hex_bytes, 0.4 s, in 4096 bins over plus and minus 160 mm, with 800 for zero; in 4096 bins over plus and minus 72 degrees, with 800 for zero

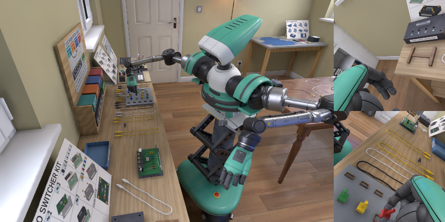R -234 743 1411, 12 99 2, 17 0 -99, 4, tips 15 32 124, 16 58 126, 6 44 64, -10 41 57, -21 41 52. L 223 603 478, -1 100 0, 59 1 80, 22, tips 15 -28 124, 24 -65 125, 7 -65 125, -10 -40 66, -21 -39 59. Base. Camera 805, 0 54 84, 100 -1 0

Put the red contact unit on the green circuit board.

81E99F6357FA80986FFFF80080080080080080080180E7FC7FB8077F4800800800800800800800800800C59800800800800800800800800800800800800800800800800800800
